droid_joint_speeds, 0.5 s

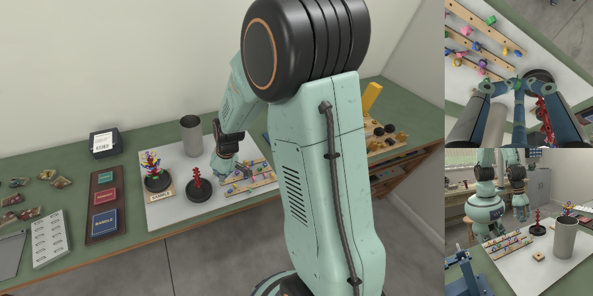R joints 14 21 123 8 22 -100, 404 -96 108, 12 0 -99, 19 98 2, 1, tips 0 -9 145, 6 5 145, -7 6 145. Torso joints 285. Base. Camera 37 164 736, 56 -40 -73, -58 -82 0

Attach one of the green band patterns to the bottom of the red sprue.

[-0.56, -0.03, -0.15, -0.95, 0.65, 1.31, 1.00, 0.000, 0.003, -0.001, -0.006, -0.003, -0.003, 0.007, -0.004, -0.003, 0.000, 0.000, 0.000, 0.000]
